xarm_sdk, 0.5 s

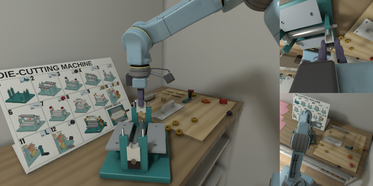R 550 102 143, 0 0 -100, 56 -83 0, 19. Base. Camera 227 464 336, 64 -70 -32, -75 -66 -3
arm.set_servo_cartesian([549.6, 102.2, 143.4, 179.9, -0.1, 34.1])
arm.set_gripper_position(219)
base.move(0.0, 0.0, 0.0)

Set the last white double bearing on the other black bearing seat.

arm.set_servo_cartesian([549.6, 102.2, 130.7, 179.8, -0.1, 34.1])
arm.set_gripper_position(152)
base.move(0.0, 0.2, 0.0)
